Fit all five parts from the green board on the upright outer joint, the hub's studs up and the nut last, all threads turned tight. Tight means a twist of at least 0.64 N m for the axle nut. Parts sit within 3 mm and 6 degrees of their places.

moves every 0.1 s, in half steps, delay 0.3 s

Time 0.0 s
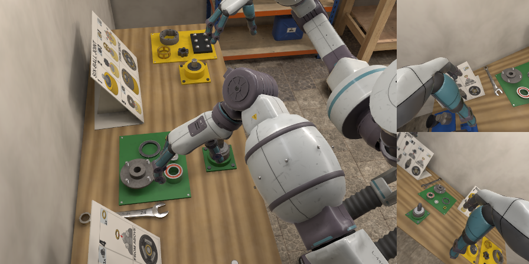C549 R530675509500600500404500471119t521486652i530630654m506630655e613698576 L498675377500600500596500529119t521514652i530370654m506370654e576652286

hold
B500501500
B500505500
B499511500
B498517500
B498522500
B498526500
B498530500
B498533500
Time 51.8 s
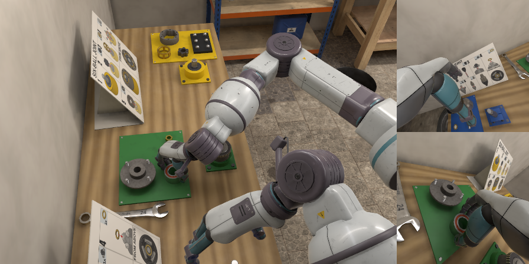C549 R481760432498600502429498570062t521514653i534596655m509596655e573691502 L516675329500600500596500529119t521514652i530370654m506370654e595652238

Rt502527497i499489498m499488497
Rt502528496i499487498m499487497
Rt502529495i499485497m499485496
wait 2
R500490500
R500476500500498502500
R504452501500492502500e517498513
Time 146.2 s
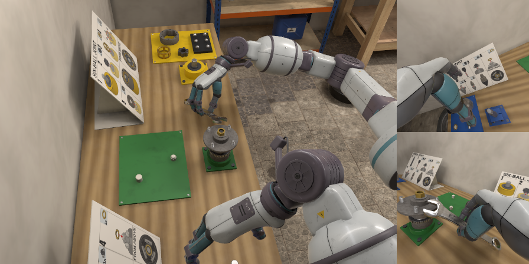C549 R509743489494590457411476462020t521537653i530577654m506577655e644728526 L516675329500600500596500529119t521514652i530370654m506370654e595652238

R492470487522500500500
R491474485520500498500
R489476484520498498500
R487480482520498498500
R486484480518498501500
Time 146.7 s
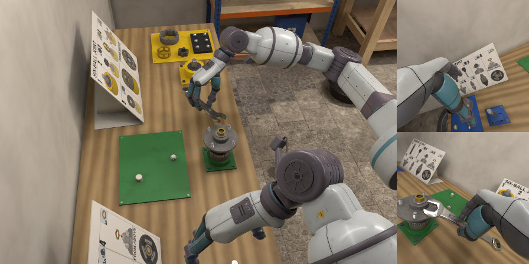C549 R507736489495596472411483458020t521537653i530577654m506577655e639721527 L516675329500600500596500529119t521514652i530370654m506370654e595652238

R488486482516498501500
R491490483514500499500
R491492485512500500500
R492494487508498501500
R494496491506498501500
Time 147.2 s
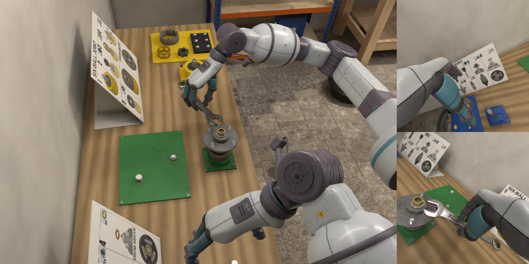C549 R504731484496599491412492454020t521537653i530577654m506577655e632715527 L516675329500600500596500529119t521514652i530370654m506370654e595652238

R497498494504500499500
hold
R500496498
hold
hold
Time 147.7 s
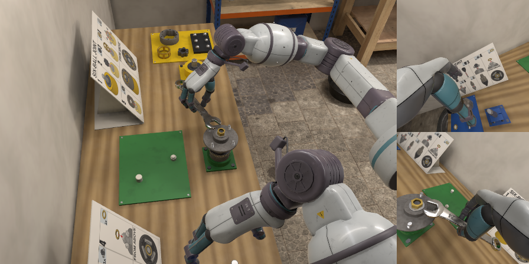C549 R502730482496600498412496453020t521537653i530577654m506577655e628712527 L516675329500600500596500529119t521514652i530370654m506370654e595652238

hold
R505500495504502501500
R508502488507502503500
R508500488505502503500
R506498491
R505498495
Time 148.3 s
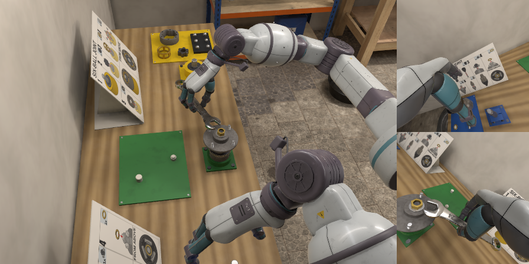C549 R502729481496600499412496453020t521537653i530577654m506577655e628712527 L516675329500600500596500529119t521514652i530370654m506370654e595652238

hold
hold
hold
hold
R504498497
